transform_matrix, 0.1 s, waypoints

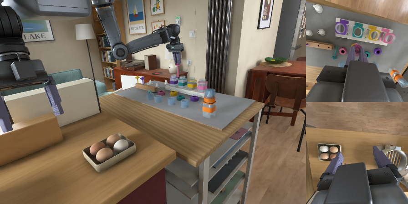R 385 -342 279, 33 -9 -94, -2 -100 9, 94. L 282 626 233, 4 20 -98, 97 -23 0, 15. Base. Camera 805 -491 436, -52 77 -37, 84 53 -7
right matrix: 0.944 -0.016 0.330 0.385 0.015 -0.996 -0.092 -0.342 0.330 0.091 -0.939 0.279; gripper: 0.094
left matrix: 0.225 0.973 0.041 0.282 0.954 -0.229 0.196 0.626 0.200 -0.005 -0.980 0.233; gripper: 0.015
base: 0.000 0.000 0.000

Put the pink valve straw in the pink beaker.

right matrix: 0.947 -0.018 0.320 0.385 0.010 -0.996 -0.088 -0.342 0.321 0.087 -0.943 0.279
left matrix: 0.224 0.973 0.047 0.334 0.954 -0.229 0.193 0.630 0.199 0.002 -0.980 0.242; gripper: 0.011
